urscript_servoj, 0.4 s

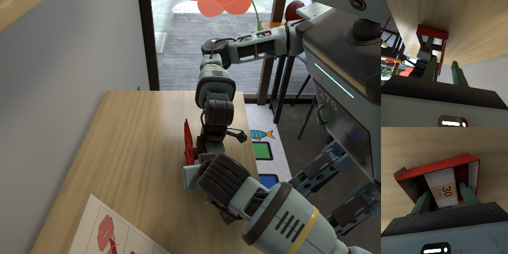R joints 103 21 -90 101 68 -86 83, 484 -41 20, 14 1 -99, 3 100 1, 70. L joints 96 42 -60 96 105 -71 -44, 542 108 174, 2 -71 -71, 100 -1 3, 36. Torso joints 395. Base. Camera 650 540 703, -15 -74 -65, -98 20 -1
servoj([1.8038, 0.3580, -1.5702, 1.7649, 1.1864, -1.5017, 1.4506]) # right
rq_move(93) # right
servoj([1.6798, 0.7357, -1.0513, 1.6811, 1.8240, -1.2443, -0.7681]) # left
rq_move(172) # left
set_torso([0.395])
set_base([0.000, 0.000, 0.0000])

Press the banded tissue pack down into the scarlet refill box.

servoj([1.8579, 0.3631, -1.5151, 1.7934, 1.2558, -1.5707, 1.4521]) # right
servoj([1.6801, 0.6827, -1.0675, 1.6703, 1.7855, -1.2233, -0.7347]) # left
set_base([0.000, 0.000, -0.0003])
